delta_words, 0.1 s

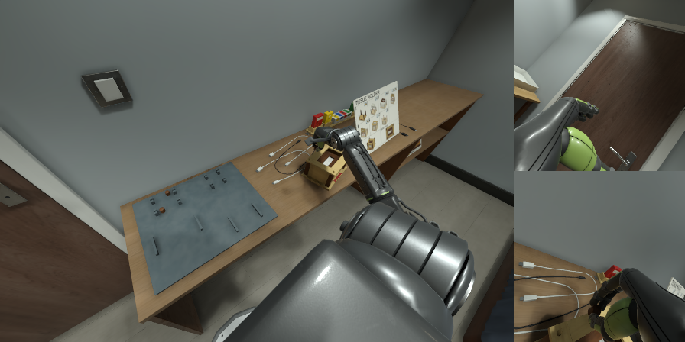R 257 486 628, 3 95 31, -6 -31 95, 9, tips 15 34 124, 24 57 126, 6 58 125, -10 43 56, -22 42 51. L -486 245 -182, -24 0 97, 92 33 23, 96, tips 15 12 123, 21 -106 124, 4 -106 125, -13 -107 122, -28 -104 102. Base. Head -40 45. Camera 634, 0 71 70, 100 0 0

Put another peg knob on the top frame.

R right 50 up 2 away 3 tipnear 4 close 9t502517494i498490496m500494497r500500500l500500500 L right 0 tipaway 0 B500500500 E500500
